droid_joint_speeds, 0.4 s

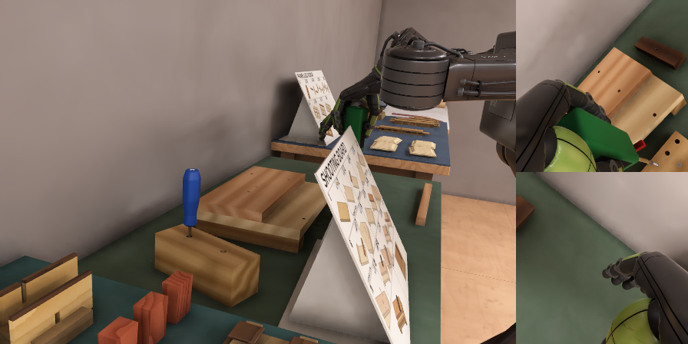R joints 80 86 -93 120 50 -57 60, 438 -397 142, 0 -1 -100, 98 -21 0, 96, tips 15 -12 123, 21 106 124, 4 106 125, -12 107 121, -29 104 102. L joints 85 25 -79 124 55 -88 72, 403 -12 234, 0 -1 -100, -91 41 0, 35, tips 15 -21 124, 21 -71 126, 4 -71 126, -13 -70 122, -28 -67 110. Torso joints 445. Base. Camera 435 1087 408, 17 -95 -26, -98 -19 7

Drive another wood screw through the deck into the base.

[0.00, 0.00, 0.00, 0.00, 0.00, 0.00, 0.00, 0.00, 0.000, 0.000, 0.000, 0.000, 0.000, 0.000, 0.000, 0.000, 0.000, 0.000, 0.000, 0.000, 0.000, 0.000, 0.000, 0.10, -0.01, 0.11, -0.03, 0.15, -0.07, -0.04, 0.79, 0.000, 0.000, 0.000, 0.000, 0.000, 0.000, 0.000, 0.000, 0.000, 0.000, 0.000, 0.000, 0.000, 0.000, 0.000, 0.000, 0.000, 0.000, 0.000]
